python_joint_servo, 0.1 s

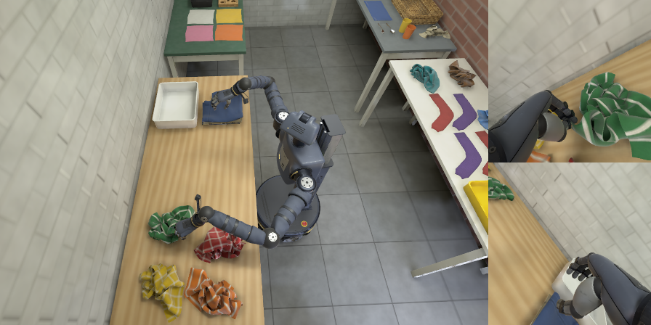R joints 92 91 -49 128 82 -81 27, 428 -377 242, 32 -13 -94, 94 15 30, 52, tips 15 13 125, 21 80 125, 4 80 125, -13 81 121, -28 83 110. L joints 90 46 -73 77 60 -68 40, 714 310 128, 17 -2 -99, -98 -12 -16, 0, tips 11 -52 119, 23 -51 124, 3 -57 125, -13 -48 122, -28 -50 109. Torso joints 507. Base. Camera 481 768 1423, -9 -52 -85, -98 18 -1
right.servo_j([1.608, 1.581, -0.850, 2.234, 1.438, -1.416, 0.469])
right.gripper.move(0.052)
right.move_thumb(0.015, 0.013, 0.125)
right.move_index(0.021, 0.080, 0.125)
right.move_middle(0.004, 0.080, 0.125)
right.move_ring(-0.013, 0.081, 0.121)
right.move_little(-0.028, 0.083, 0.110)
left.servo_j([1.579, 0.809, -1.278, 1.352, 1.045, -1.195, 0.690])
left.gripper.move(0.000)
left.move_thumb(0.011, -0.052, 0.119)
left.move_index(0.023, -0.051, 0.124)
left.move_middle(0.003, -0.057, 0.125)
left.move_ring(-0.013, -0.048, 0.122)
left.move_little(-0.028, -0.050, 0.109)
torso.move(0.507)
base.move(0.000, 0.000, 0.000)

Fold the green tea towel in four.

right.servo_j([1.607, 1.580, -0.850, 2.232, 1.440, -1.419, 0.482])
right.gripper.move(0.053)
right.move_thumb(0.015, 0.011, 0.125)
right.move_index(0.021, 0.083, 0.125)
right.move_middle(0.004, 0.082, 0.125)
right.move_ring(-0.013, 0.083, 0.121)
right.move_little(-0.028, 0.085, 0.110)
left.servo_j([1.581, 0.810, -1.276, 1.353, 1.046, -1.194, 0.685])
left.move_thumb(0.019, -0.071, 0.108)
left.move_index(0.019, -0.035, 0.117)
left.move_middle(0.005, -0.046, 0.120)
left.move_little(-0.028, -0.051, 0.109)
